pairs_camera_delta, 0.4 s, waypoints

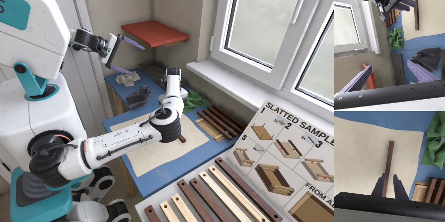R 31 50 950, 2 77 64, 85 -35 40, 28. L -159 -254 951, 70 17 69, -48 83 29, 128. Base. Camera 1452, -1 -77 -63

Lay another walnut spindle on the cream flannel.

R: position x=+113 y=-13 z=-16 rotation rx=+4.8 ry=+5.1 rz=-6.4 grip=+1 | L: position x=+0 y=+0 z=+0 | base forward=+0 left=+0 turn_left=+0.0
